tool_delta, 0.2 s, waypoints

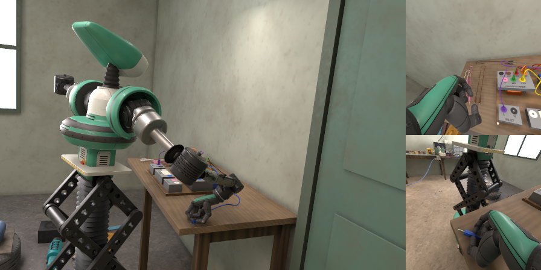R 19 548 1197, -22 87 -44, -89 0 45, 0, tips 18 36 105, 19 56 107, 7 45 63, -10 42 56, -22 42 51. L -283 272 1864, 25 95 -18, -58 0 -81, 10, tips 17 -29 106, 18 -65 108, 7 -43 74, -10 -40 66, -21 -39 60. Base. Camera 545, 2 16 99, 100 -9 0

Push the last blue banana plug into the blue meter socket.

R487527459497482497500t502511494i503488493m500501498r500501498l500500499 L500500501500499500501t500501500i500499500m500499499r500499499l500500500 B500500501
